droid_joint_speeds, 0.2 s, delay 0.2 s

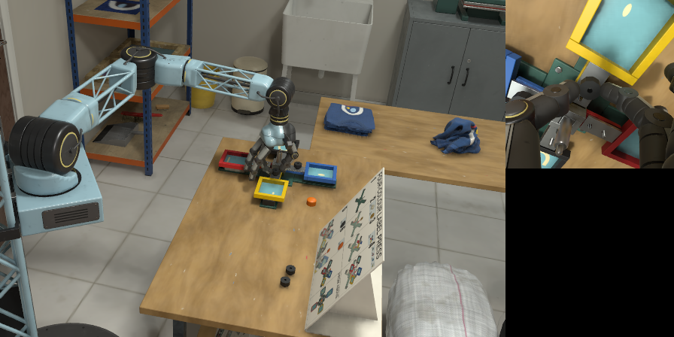R joints -53 86 -86 90 87 84 149, 796 124 73, 3 -1 -100, -99 11 -3, 23, tips 0 -24 175, 30 94 176, 0 22 178, -30 95 176. Torso joints 544. Base. Camera -27 -1409 1117, 37 77 -52, 92 -39 7

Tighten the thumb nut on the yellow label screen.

[0.01, 0.02, -0.02, 0.01, 0.05, 0.04, -1.10, 0.81, 0.000, -0.018, 0.000, 0.000, 0.010, -0.005, 0.000, 0.023, 0.003, 0.000, 0.012, -0.006, 0.006, 0.000, 0.000, 0.00]
